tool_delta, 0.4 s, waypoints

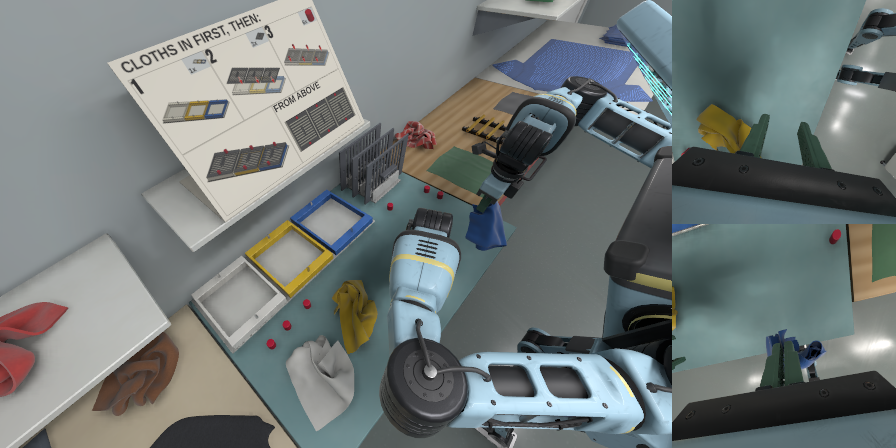R 334 602 545, -10 99 10, 69 0 72, 4. L 150 688 383, 0 100 -1, 72 0 -69, 40. Base. Camera 821, -7 76 65, 100 9 0

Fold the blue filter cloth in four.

R502498501500500500498 L498497502500500500500 B497497500
